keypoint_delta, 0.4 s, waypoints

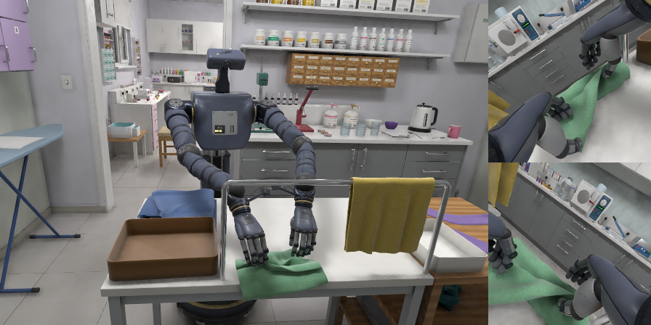R 67 554 790, 19 96 -18, 32 -24 -92, 40, tips 15 19 124, 21 74 125, 4 74 125, -12 75 122, -28 77 109. L 187 575 881, -15 99 -5, -4 4 100, 45, tips 15 -16 124, 21 -77 126, 4 -77 125, -12 -78 122, -28 -80 110. Base. Camera 614, 1 31 95, 100 -4 0

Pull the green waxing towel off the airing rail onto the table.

R501522502498502505500500496t500500500i500500500m500500500r500500500l500500500 L496510503500499497500501506t500500500i500500500m500500500r500500500l501500500
